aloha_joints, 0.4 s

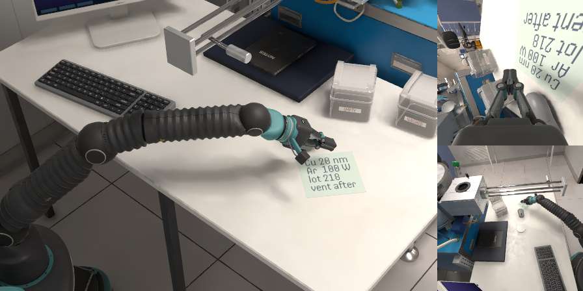R joints 92 41 46 17 38 69, 66 -874 66, 15 -82 -55, -10 54 -84, 0. Torso joints 131. Camera -1168 -595 1218, 74 0 -68, -4 -100 -4
[1.613, 0.708, 0.808, 0.302, 0.665, 1.207, 0.00, 0.131]

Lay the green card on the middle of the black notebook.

[1.636, 0.847, 0.637, 0.280, 0.693, 1.235, 0.00, 0.131]
